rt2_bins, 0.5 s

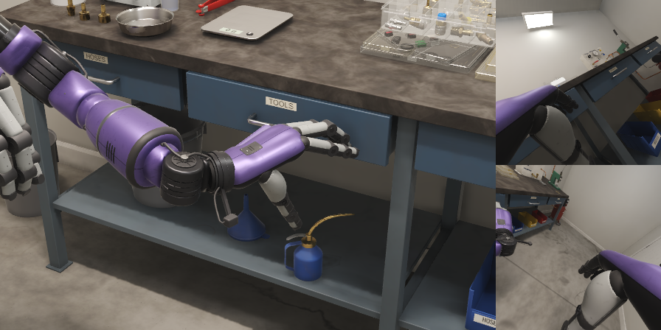R 661 58 268, 0 0 -100, 100 0 0, 168, tips 26 -18 216, 37 182 218, 7 183 219, -22 184 213, -49 181 180. L 962 693 -30, 38 61 -69, -35 -60 -72, 168, tips 26 19 216, 37 -182 218, 7 -183 219, -23 -184 213, -49 -181 180. Camera 1570 -672 868, -44 75 -49, 87 50 -1

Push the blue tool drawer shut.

0 128 128 128 128 128 128 0 128 128 128 128 128 128 128 128 128 128 128 128 128 128 128 128 152 128 128 128 128 0 128 128 128 128 128 128 128 128 128 129 127 127 128 128 128
